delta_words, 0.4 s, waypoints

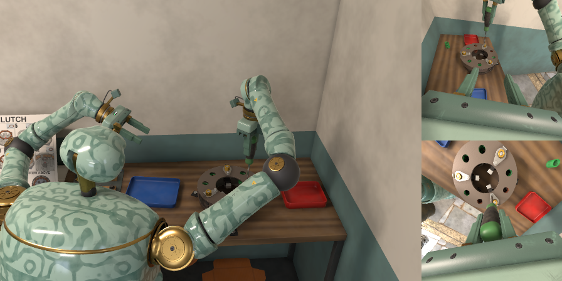R 139 723 1055, -1 100 0, 59 0 81, 29. L -212 705 1100, 88 42 -24, -27 1 -96, 52. Base. Camera 991, 1 55 84, 100 -2 0

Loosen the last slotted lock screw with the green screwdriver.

R right 2 away 2 tipaway 1 ccw 51 close 10 L down 1 near 1 tipleft 1 B500500500
